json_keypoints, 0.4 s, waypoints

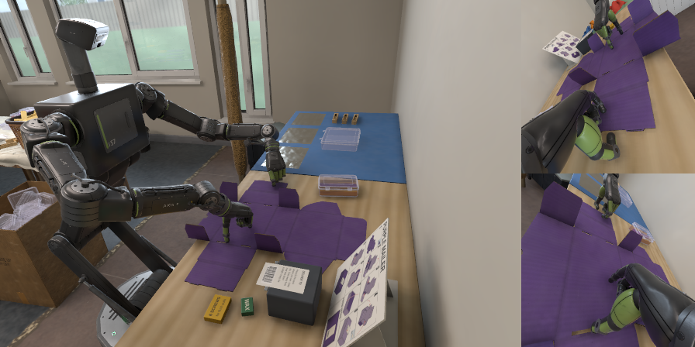R 527 -60 16, 1 1 -100, 46 89 1, 58, tips 15 -4 124, 15 94 126, 6 44 67, -10 40 59, -21 40 54. L 539 287 -2, 4 -9 -99, -40 91 -10, 25, tips 16 -19 106, 17 -75 108, 6 -43 75, -10 -40 66, -22 -39 60. Base. Camera 903 -820 658, -31 83 -46, 95 31 -8
{"right": {"points": [525.9, -61.5, 136.0, 508.9, -94.7, 15.5, 545.0, -25.8, 16.5], "thumb": [14.7, -4.2, 124.2], "index": [14.6, 93.6, 126.1], "middle": [6.4, 43.7, 67.1], "ring": [-9.6, 40.4, 59.3], "little": [-20.8, 40.1, 53.9]}, "left": {"points": [534.0, 297.4, 117.5, 530.3, 307.4, -4.2, 548.5, 266.1, 0.3], "thumb": [15.8, -19.0, 106.2], "index": [16.5, -75.0, 107.8], "middle": [6.4, -43.5, 74.6], "ring": [-9.6, -40.1, 65.6], "little": [-21.6, -38.6, 59.8]}, "base": [0.0, 0.0, 0.000]}

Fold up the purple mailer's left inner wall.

{"right": {"points": [524.9, -62.8, 121.2, 510.3, -90.2, 1.2, 538.8, -35.7, 1.1], "thumb": [14.8, 7.5, 125.8], "index": [14.9, 86.6, 126.7], "middle": [6.4, 44.7, 63.2], "ring": [-9.6, 41.9, 56.4], "little": [-21.1, 41.1, 51.0]}, "left": {"points": [534.5, 291.3, 113.6, 530.0, 301.4, -8.1, 548.5, 259.1, -3.4], "thumb": [16.4, -18.7, 106.8], "index": [16.6, -75.1, 107.7], "middle": [6.5, -43.5, 74.7], "ring": [-9.6, -40.0, 65.6], "little": [-21.4, -38.6, 59.8]}}
